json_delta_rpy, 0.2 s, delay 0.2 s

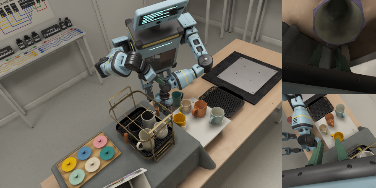R 564 -163 511, -1 56 -83, 100 2 0, 31. L 442 -134 91, 26 -25 -93, 69 73 0, 34. Base. Camera 1352 -413 1237, -71 12 -69, 32 93 -16

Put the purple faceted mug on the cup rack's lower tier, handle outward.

{"left": {"position": {"x": 0.8, "y": -1.2, "z": -13.3}}}
